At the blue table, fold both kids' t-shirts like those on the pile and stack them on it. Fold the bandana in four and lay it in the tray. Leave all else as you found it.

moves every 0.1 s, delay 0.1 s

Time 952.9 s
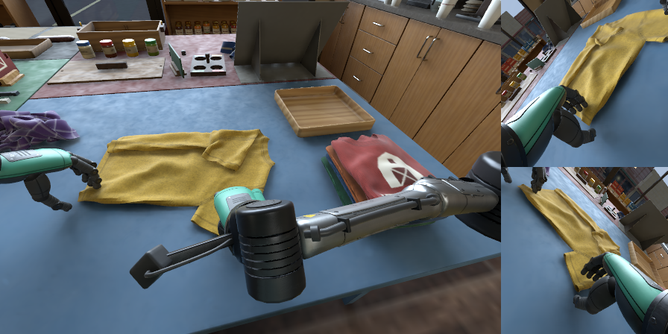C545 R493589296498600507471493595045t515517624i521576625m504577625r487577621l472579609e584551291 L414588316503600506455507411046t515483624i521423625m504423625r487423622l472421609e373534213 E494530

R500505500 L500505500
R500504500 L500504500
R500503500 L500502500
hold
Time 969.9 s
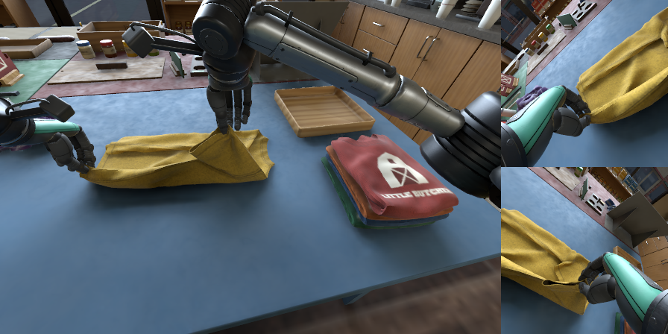C545 R487562339501600492491508599000t515544621i521557625m504556624r487553622l473555610e570537298 L414580328502600493515493401000t516456622i522443625m504445624r487447622l472446609e375535231 E494530

R497509528497504500500e486498502 L499502509497488500500
R497510527498505500500e486497501 L499503509497488500500
R497511524499504500500 L499503508497489499500
R497513522498503500500 L499503507498490499500
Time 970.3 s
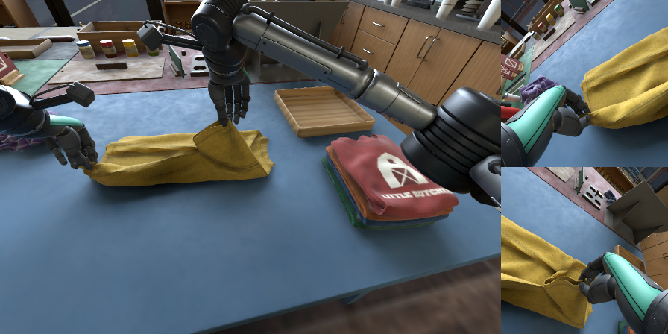C545 R485566351500599487497513599000t515544621i521557625m504556624r487553622l473555610e563536299 L413581332504599488532488406000t516456622i522443625m504445624r487447622l472446609e377534238 E494530

R498515521498503500500 L499504506498491500500
R498516520499503500500 L499504506499492500500
R498519519500503501500 L500505506499493500500
R498521518499502501500 L499505506499493500500
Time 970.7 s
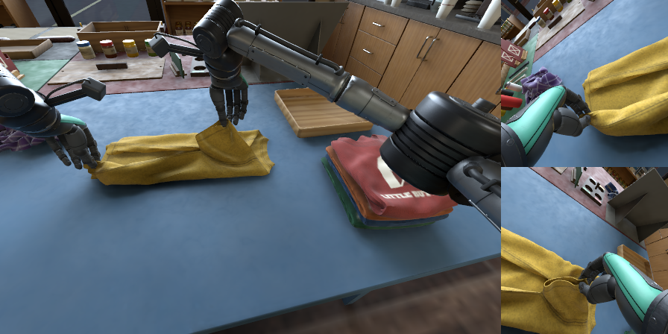C545 R484573360500599484502516599000t515544621i521557625m504556624r487553622l473555610e557537299 L413583334507599487544485412000t516456622i522443625m504445624r487447622l472446609e379535243 E494530

R498522517499502500500 L499506505499493499500
R498520515 L499505504499494499500
R499516511500501500500 L500504503499496500500
R500512507500501500500 L501503502500497500500
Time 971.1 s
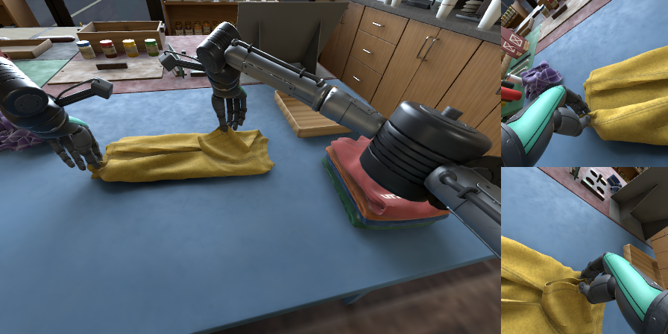C545 R483582367500599483504517598000t515544621i521557625m504556624r487553622l473555610e551540298 L413586336509599486552483416000t516456622i522443625m504445624r487447622l472446609e381536246 E494530

R500506503
R500502501 L500500500
hold
hold
hold
